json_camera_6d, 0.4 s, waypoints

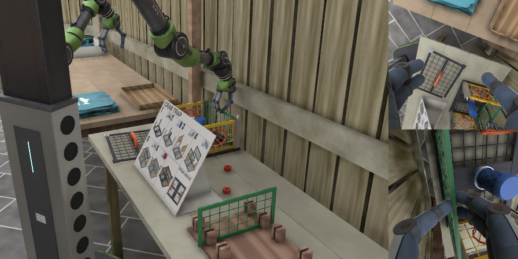R 125 -93 1946, -18 94 29, -87 -1 -49, 1, tips 0 -9 145, 12 9 147, -12 9 146. L -384 -393 2003, 1 92 38, 76 -25 60, 79, tips 0 49 146, 12 -48 147, -12 -48 147. Base. Camera 1582, 0 -92 -38
{"right": {"position": [0.125, -0.093, 1.946], "rotation": [0.456, 0.336, -0.824, -0.872, -0.014, -0.489], "gripper": 0.001, "thumb": [0.000, -0.009, 0.145], "index": [0.012, 0.009, 0.147], "middle": [-0.012, 0.009, 0.146]}, "left": {"position": [-0.384, -0.393, 2.003], "rotation": [-0.652, -0.286, 0.702, 0.758, -0.254, 0.601], "gripper": 0.079, "thumb": [0.000, 0.049, 0.146], "index": [0.012, -0.048, 0.147], "middle": [-0.012, -0.048, 0.147]}, "base": [0.000, 0.000, 0.000]}

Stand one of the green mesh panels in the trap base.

{"right": {"position": [0.125, -0.091, 1.946], "rotation": [0.457, 0.335, -0.824, -0.872, -0.016, -0.490], "gripper": 0.016, "thumb": [0.000, -0.019, 0.145], "index": [0.012, 0.019, 0.147], "middle": [-0.012, 0.019, 0.147]}, "left": {"position": [-0.384, -0.393, 2.003], "rotation": [-0.652, -0.287, 0.702, 0.758, -0.252, 0.601], "gripper": 0.080, "thumb": [0.000, 0.049, 0.146], "index": [0.012, -0.048, 0.147], "middle": [-0.012, -0.048, 0.147]}, "base": [0.000, 0.000, 0.000]}
